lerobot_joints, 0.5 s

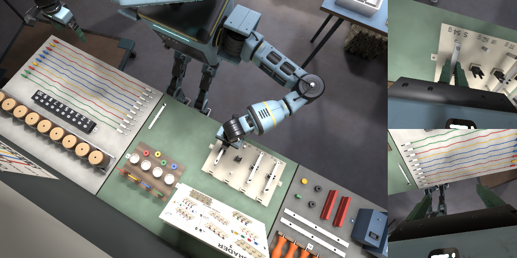R joints 145 67 -84 115 -61 115 -125, 362 -338 381, 0 0 -100, 0 -100 0, 110. L joints 119 81 -109 120 85 -79 -141, 385 406 87, 0 0 -100, 2 100 0, 11. Torso joints 441. Base. Camera 682 399 1107, -27 -15 -95, -48 88 0
{"right_j1.pos": 144.6, "right_j2.pos": 66.7, "right_j3.pos": -84.0, "right_j4.pos": 114.8, "right_j5.pos": -61.5, "right_j6.pos": 115.4, "right_j7.pos": -124.6, "right_grip.pos": 100, "left_j1.pos": 119.4, "left_j2.pos": 80.9, "left_j3.pos": -108.9, "left_j4.pos": 120.4, "left_j5.pos": 84.8, "left_j6.pos": -78.8, "left_j7.pos": -141.1, "left_grip.pos": 10, "t1.pos": 441.3, "forward.pos": 0.0, "left.pos": 0.0, "turn_left.pos": 0.0}

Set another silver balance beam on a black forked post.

{"right_j1.pos": 144.6, "right_j2.pos": 66.8, "right_j3.pos": -84.0, "right_j4.pos": 114.9, "right_j5.pos": -61.5, "right_j6.pos": 115.4, "right_j7.pos": -124.6, "right_grip.pos": 100, "left_j1.pos": 117.3, "left_j2.pos": 81.0, "left_j3.pos": -109.6, "left_j4.pos": 120.3, "left_j5.pos": 82.8, "left_j6.pos": -75.9, "left_j7.pos": -141.0, "left_grip.pos": 0, "t1.pos": 441.3, "forward.pos": 0.0, "left.pos": 0.0, "turn_left.pos": 0.0}
